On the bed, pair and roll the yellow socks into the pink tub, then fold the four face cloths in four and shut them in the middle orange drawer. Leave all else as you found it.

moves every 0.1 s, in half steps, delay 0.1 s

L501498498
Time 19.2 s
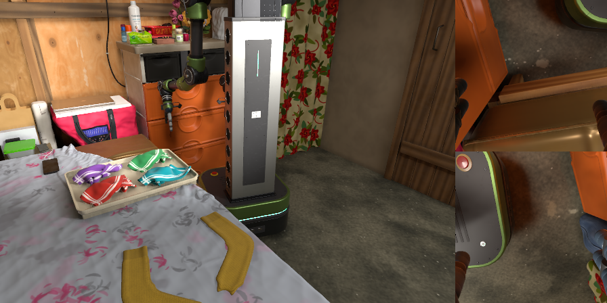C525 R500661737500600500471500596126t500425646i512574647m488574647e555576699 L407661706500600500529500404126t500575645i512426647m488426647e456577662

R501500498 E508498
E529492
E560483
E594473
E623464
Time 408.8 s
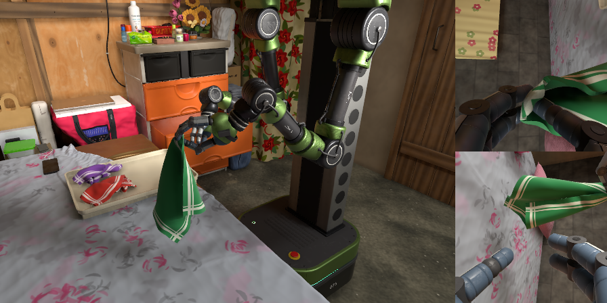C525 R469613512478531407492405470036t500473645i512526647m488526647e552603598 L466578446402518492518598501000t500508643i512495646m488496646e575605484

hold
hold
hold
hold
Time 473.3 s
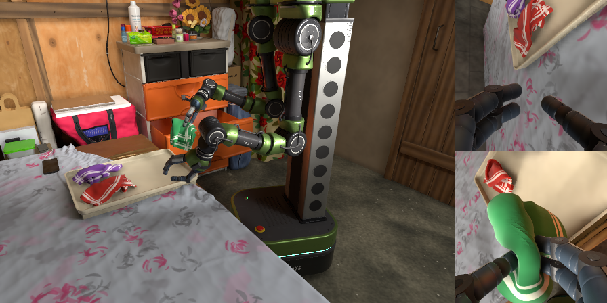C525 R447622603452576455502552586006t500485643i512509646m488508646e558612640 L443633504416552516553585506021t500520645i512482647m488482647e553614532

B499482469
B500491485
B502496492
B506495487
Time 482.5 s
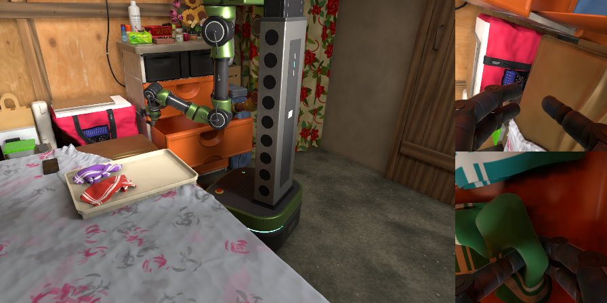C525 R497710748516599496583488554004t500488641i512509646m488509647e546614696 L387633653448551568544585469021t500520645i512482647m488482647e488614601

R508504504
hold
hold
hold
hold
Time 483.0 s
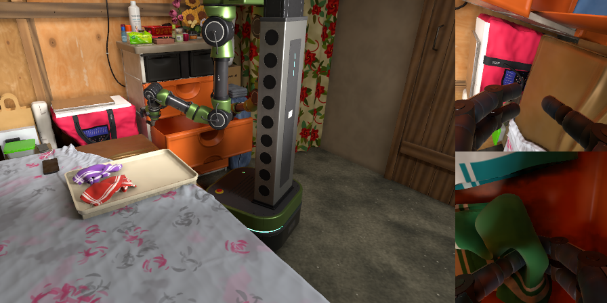C525 R498711749518598497583487554003t500488641i512509646m488509647e546614696 L387633653448551568544585470021t500520645i512482647m488482647e488614601

R503496501t500516493i500483491m500482491
R506494501t500503499i500497496m500497496
R507492503t500485504i500516500m500516500
R504490502t500477504i500523500m500523500
R504488502t500475503i500524500m500525500
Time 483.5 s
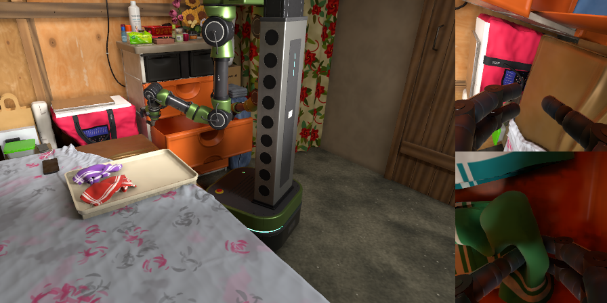C525 R499710749518598497583487554025t500478644i512521646m488520646e546614696 L387633653448551568544585470021t500520645i512482647m488482647e488614601

R503488501t500485501i500515500m500516500
R503488501498500501500t500495500i500506500m500506500
R501488502
R501488502499500503500i500499500
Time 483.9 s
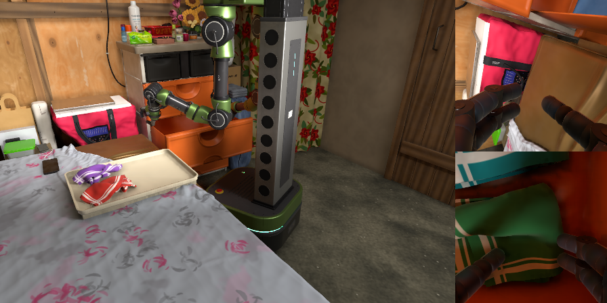C525 R499708749518598497583487554054t500464645i512535646m488535647e547614695 L387633653448551568544585470021t500520645i512482647m488482647e488614601

R502488499499500503500t500501500
R502488499
R502488499
R500488500498502501500
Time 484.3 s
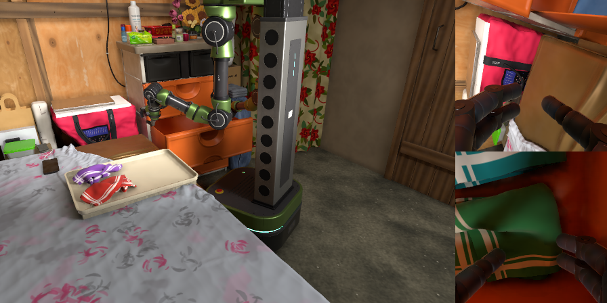C525 R499706749516599496583488554053t500464645i512534646m488534647e547614694 L387633653448551568544585470021t500520645i512482647m488482647e488614601

R500486500
R496482501498500504500
R488476501497500507500
R478464503494500509500
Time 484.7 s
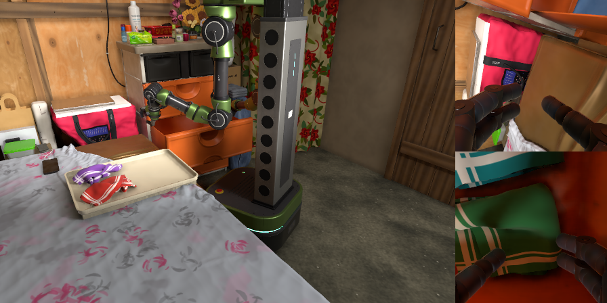C525 R498703749515599495583490554052t500465645i512534646m488534647e548614694 L387633653448551568544585470021t500520645i512482647m488482647e488614601

R469454504493502512500
R464444504494502513500
R464436504494502516500
R466432503499500520500
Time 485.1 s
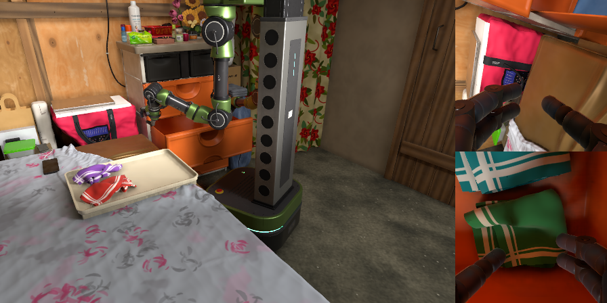C525 R493695750508599492584498554052t500465645i512534646m488534647e547614694 L387633653448551568544585469021t500520645i512482647m488482647e488614601

R469428501504500524500
R471428500508500526500
R473426499510500527500
R476428499509500525500
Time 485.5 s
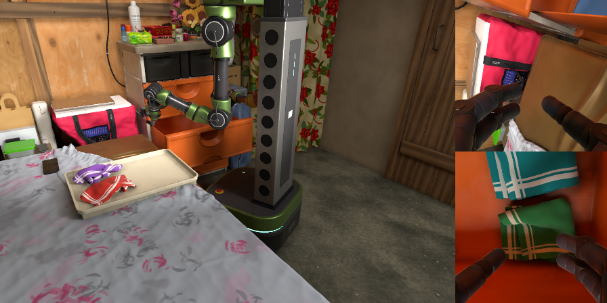C525 R488684750494600495584508554052t500465645i512534646m488534647e550614690 L387633653448551568544585470021t500520645i512482647m488482647e488614601

R480432499509500525500
R484444498507500522500
R490456499506500516500
R494472499504500509500
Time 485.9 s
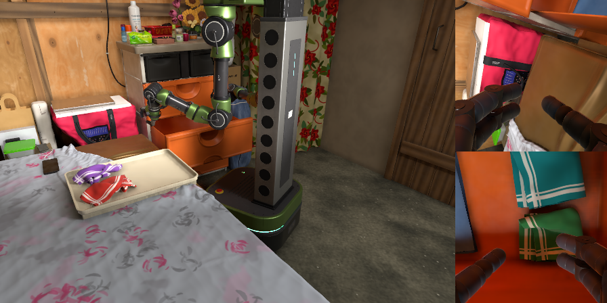C525 R484674750482598499583515554052t500465645i512534646m488534647e552614686 L387633653448551568544585470021t500520645i512482647m488482647e488614601

hold
hold
hold
hold
R503508498497500499500t500508500i500492500m500491500
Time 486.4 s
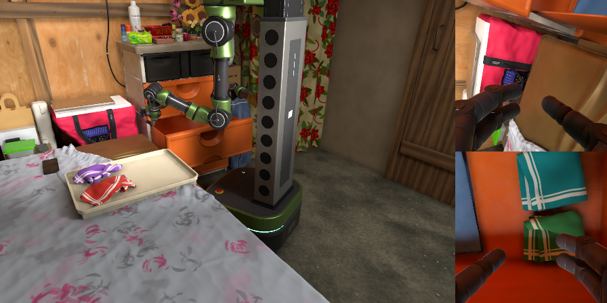C525 R484672750480598500582517554052t500465645i512534646m488534647e553614685 L387633653448551568544585470021t500520645i512482647m488482647e488614601

R506516494494500499500t500503500i500498500m500498500
R508530490491500497500t500512497i500491498m500491498
R509540489488500496500t500505500i500495500m500495500
R512548485485500496500
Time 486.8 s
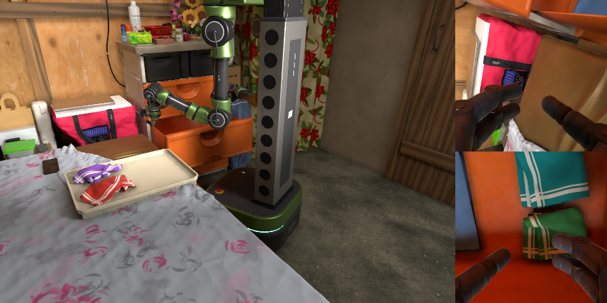C525 R485676749482598496583518554036t500474644i512527646m488527646e552614686 L387633653448551568544585470021t500520645i512482647m488482647e488614601

R513554484485500496500t500502502i500497501m500496501
R514556481485500496500t500503500i500498500m500497500
R515558483485500496500t500514496i500490498m500489497
R514558481484500494500t500503499i500498500m500497499
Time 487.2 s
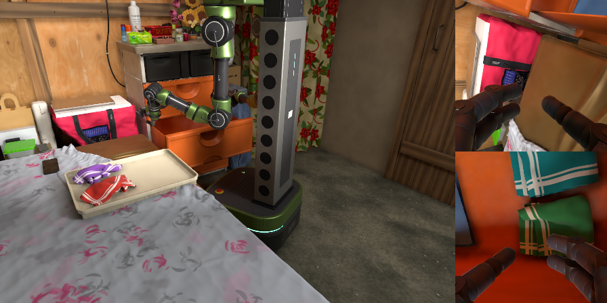C525 R487685746484598487583520552028t500478645i512523646m488522646e550614689 L387633653448552568544585469021t500520645i512482647m488482647e488614601

R514558481484500494500t500498501m500501501
R513558480485500496500
R512556482485502496500m500503501
R512556482486502497500
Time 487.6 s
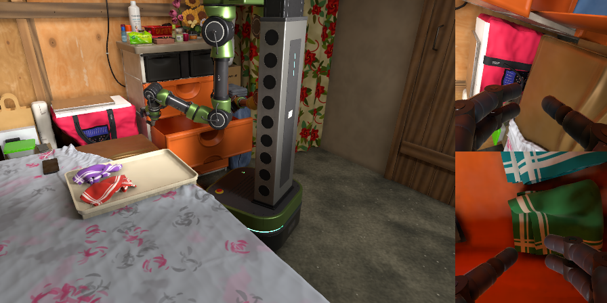C525 R489695743487597479584522550029t500476646i512522646m488522647e549614692 L387633653448552568544585469021t500520645i512482647m488482647e488614601

R511552483486502497500
R508542487489500498500
R507532488492500498500
R506520494
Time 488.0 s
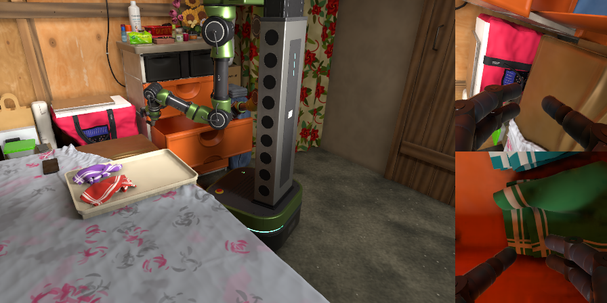C525 R491703740489595472584524548029t500476646i512523646m488522647e547614696 L387633653448552568544585469021t500520645i512482647m488482647e488614601

hold
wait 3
R501500497
R501504497
R500506500
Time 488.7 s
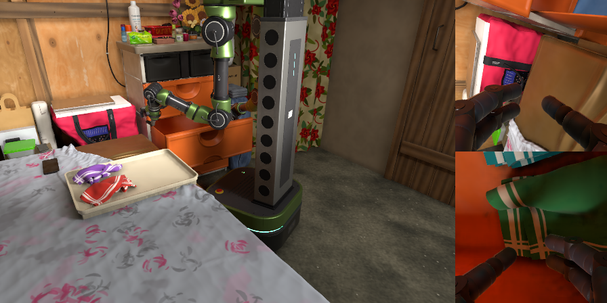C525 R491704740489595471584524548029t500476646i512523646m488522647e546614697 L387633653448551568544585469021t500520645i512482647m488482647e488614601

R500508500
R500508500
R502508499
R500506500
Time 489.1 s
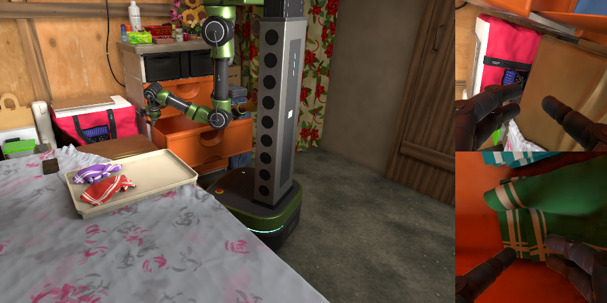C525 R491706740489595471584524548029t500476646i512523646m488522647e546614698 L387633653448552568544585469021t500520645i512482647m488482647e488614601

R500506500
R500508500
R502508499
R502508499502500499500
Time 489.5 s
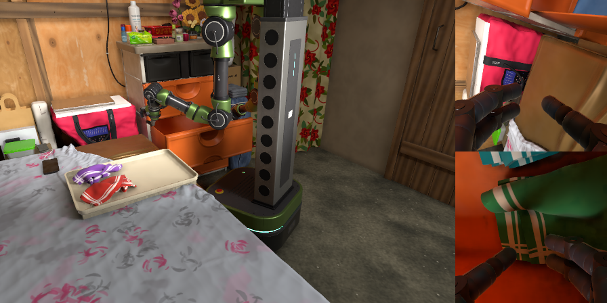C525 R491707740489595471584524548029t500476646i512523646m488522647e545614698 L387633653448551568544585469021t500520645i512482647m488482647e488614601

R500508500
R500508500
R500508500
R502508499
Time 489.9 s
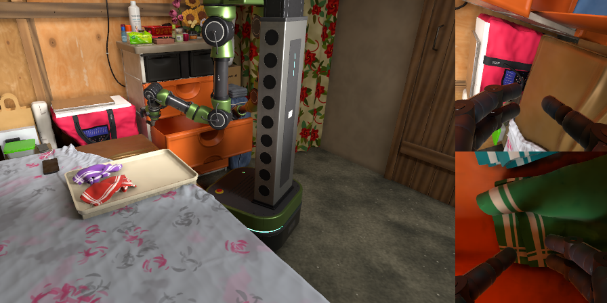C525 R491708740489595472585524548029t500476646i512523646m488523647e545614699 L387633653448551568544585470021t500520645i512482647m488482647e488614601

R502506499
R502506499
R500508500
R500508500
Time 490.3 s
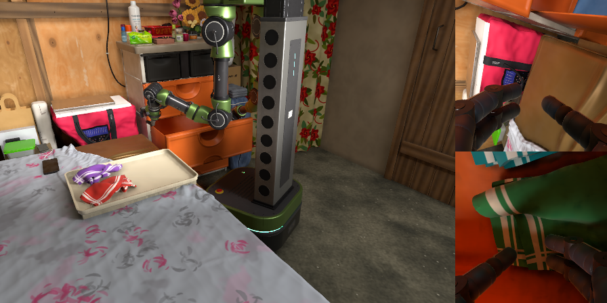C525 R491710740489595472585524548029t500476646i512523646m488523647e545614700 L387633653448551568544585469021t500520645i512482647m488482647e488614601

R500508500
R502508499
R502508499
R502508499
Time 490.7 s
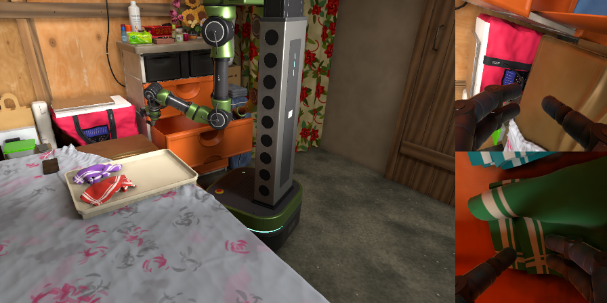C525 R491711740489595472585524548029t500476646i512523646m488522647e544614700 L387633653448551568544585469021t500520645i512482647m488482647e488614601

R500508500
R502508499
R502510499
R504512495
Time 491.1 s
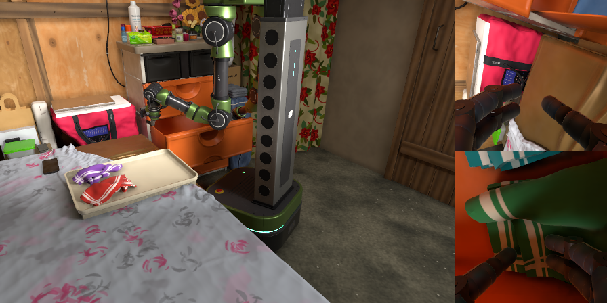C525 R491712741489596472584523548029t500476646i512523646m488522647e544614702 L387633652448551568544585470021t500520645i512482647m488482647e488614601

R506516494
R506518491
R507520488496500498500
R501504502497500499500
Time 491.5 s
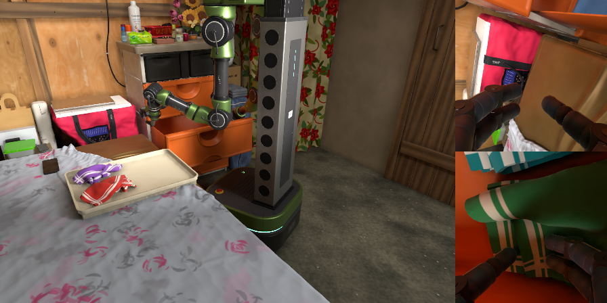C525 R490712742489596474584523549029t500476646i512523646m488522647e543614703 L387633652448551568544585470021t500520645i512482647m488482647e488614601

R502502499497500499500 L500500507
hold
Ri500501501
hold
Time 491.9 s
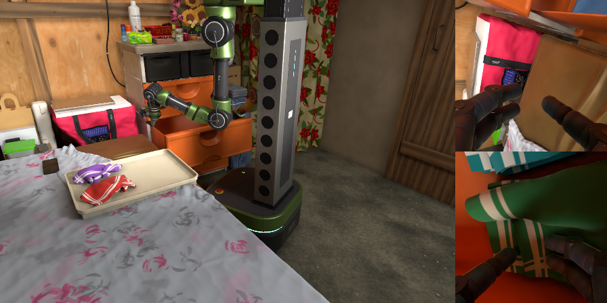C525 R489712742489596474584523549029t500476646i512523646m488522647e543614703 L387633652448551568544585470021t500520645i512482647m488482647e488615601

R499498498500500500500
R496492498
R492488496
R489482495
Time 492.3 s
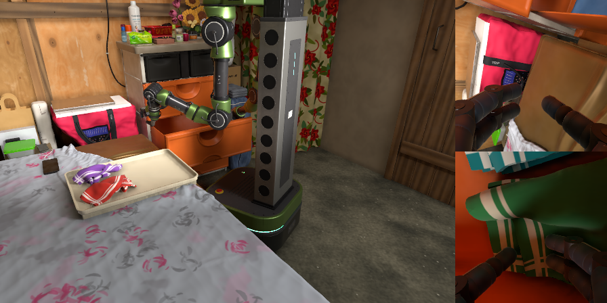C525 R489712742489596474584523549029t500476646i512523647m488522647e544614702 L387633653448552568544585469021t500520645i512482647m488482647e488615601

hold
hold
Ri500500499
hold
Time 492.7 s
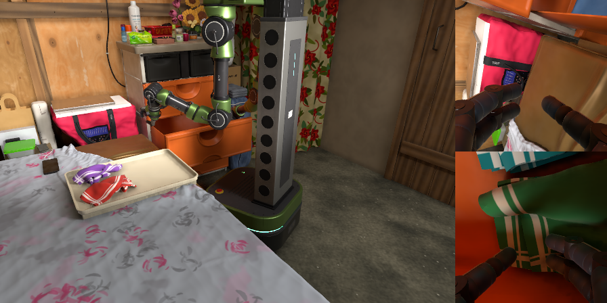C525 R488710742489596474584523549030t500476646i512523647m488522647e544614701 L387633653448551568544585470021t500520645i512482647m488482647e488614601

R500498500t500505500i500493500m500495500
R502496499502500496500t500510500i500491500m500491500
R502492499506498494500t500508497i500494498m500494498
R502490499508498490500t500503500i500497500m500497500
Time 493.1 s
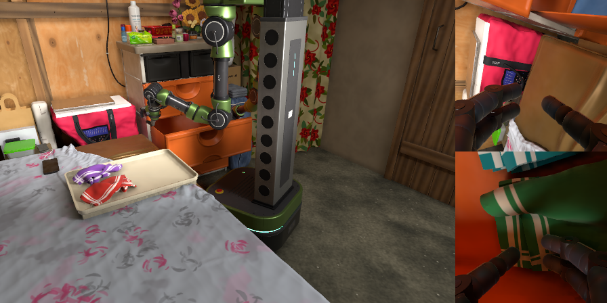C525 R488709742490596475584522549016t500483645i512516646m488516646e544614700 L387633653448551568544585469021t500520645i512482647m488482647e488614601

R502488499510498486500t500504500i500495500m500495500
R503490498512498482500t500502501i500497501m500497501
R505492497514496481500t500504500i500495500m500496500
R510494501514496481500t500508497i500494498m500494498
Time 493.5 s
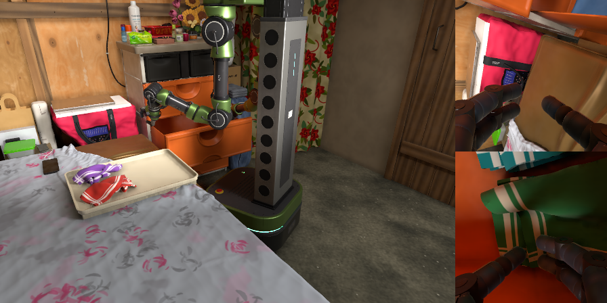C525 R489708742499598481585511551009t500486645i512513647m488513647e545614697 L387633653448551568544585470021t500520645i512482647m488482647e488614601

R514498503513496480500t500516493i500487495m500487495
R522500504513496480500t500503499i500497499m500497499
R528502506513496480500t500505498i500495498m500495498
R530502509513496480500t500492504i500505503m500505503
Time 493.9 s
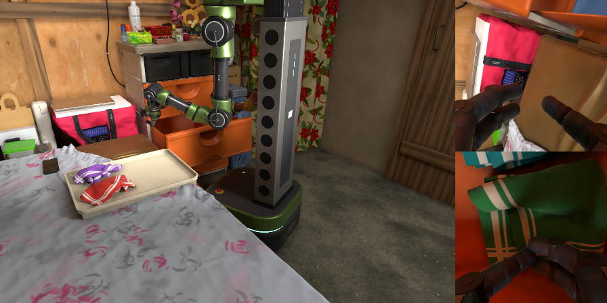C525 R492708742510599488584498554000t500495642i512506644m488506644e546614696 L387633653448552568544585469021t500520645i512482647m488482647e488614601

R528504510511496483500i500505502
R525504509508498487500m500505502
R519504507506498491500
R512502504
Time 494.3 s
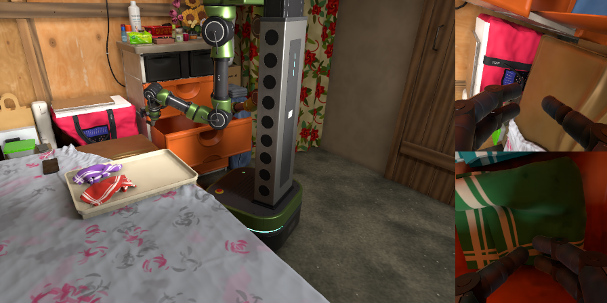C525 R496708744519598493583488555005t500489645i512511646m488510646e547614695 L387633653448552568544585470021t500520645i512482647m488482647e488614601

hold
hold
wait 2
R502502499
R502504499
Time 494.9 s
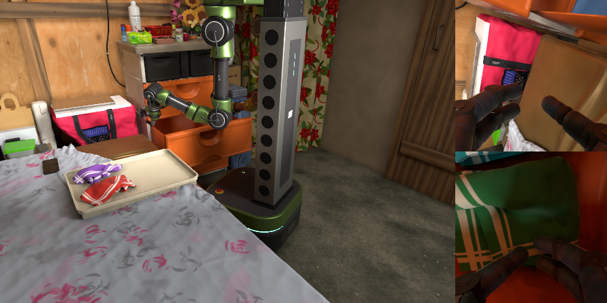C525 R497708744520598494583487555005t500488645i512511646m488511646e547614695 L387633653448551568544585470021t500520645i512482647m488482647e488614601

R502506499
R500508500
R500508500
R500508500
